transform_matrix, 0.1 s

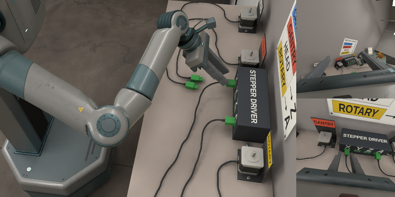R 760 -80 69, 66 -2 -75, -4 -100 0, 36. L 635 301 332, 63 -77 -7, -68 -59 44, 128. Camera 637 -783 870, -11 59 -80, 99 13 -3
right matrix: 0.753 -0.037 0.657 0.760 -0.029 -0.999 -0.022 -0.080 0.658 -0.003 -0.753 0.069; gripper: 0.036
left matrix: 0.378 -0.678 0.630 0.635 0.227 -0.592 -0.774 0.301 0.898 0.435 -0.070 0.332; gripper: 0.128

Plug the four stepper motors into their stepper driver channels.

right matrix: 0.754 -0.053 0.655 0.711 -0.040 -0.999 -0.034 -0.063 0.656 -0.001 -0.755 0.077; gripper: 0.032
left matrix: 0.377 -0.679 0.630 0.635 0.226 -0.593 -0.773 0.301 0.898 0.434 -0.070 0.332
